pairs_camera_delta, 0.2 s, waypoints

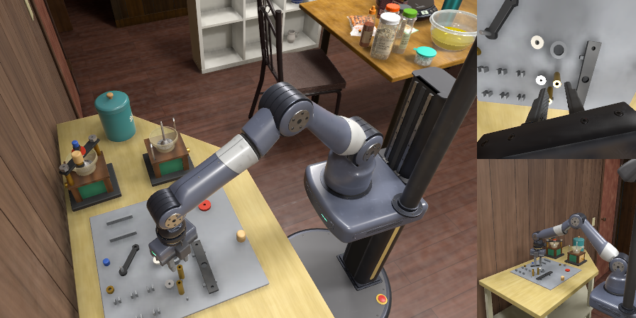R -156 265 979, 0 70 71, 70 -51 50, 30. Base. Camera 977, -1 -70 -71

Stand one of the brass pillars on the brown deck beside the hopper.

position x=-1 y=+11 z=+12 rotation rx=-0.2 ry=+0.0 rz=+0.0 | base forward=+0 left=+0 turn_left=+0.0
